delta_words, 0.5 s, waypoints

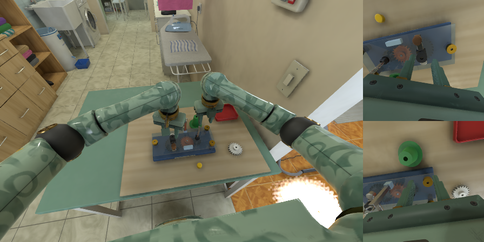R 111 489 395, 0 100 1, 98 -1 22, 40. L -44 470 312, 0 100 -2, -96 0 28, 37. Base. Head -10 51. Camera 600, 0 78 63, 100 0 0

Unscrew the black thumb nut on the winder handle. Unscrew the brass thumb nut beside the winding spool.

R right 10 down 4 near 16 cw 25 tipleft 1 L right 4 down 2 tipaway 0 B500500500 E500500
